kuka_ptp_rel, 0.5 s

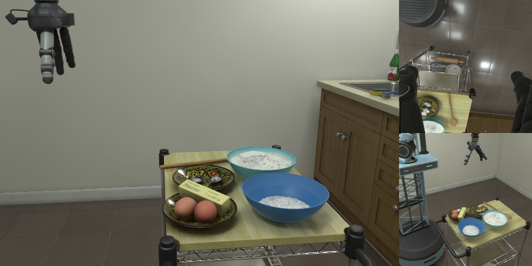R joints -52 22 14 113 -7 46 -19, 316 524 277, 0 0 -100, 0 100 0, 152, tips 0 -93 176, 30 120 161, 0 90 178, -30 120 161. Torso joints 660. Camera 517 -546 392, 18 94 -28, 98 -19 0

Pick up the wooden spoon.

PTP_REL {A1 3.98, A2 3.62, A3 -1.24, A4 -2.24, A5 -1.65, A6 -1.53, A7 -4.94}
GRIP(128.1)
SET_thumb({thumb_x 0.0, thumb_y 16.5, thumb_z -0.6})
SET_middle({middle_x 0.0, middle_y -17.2, middle_z -0.6})
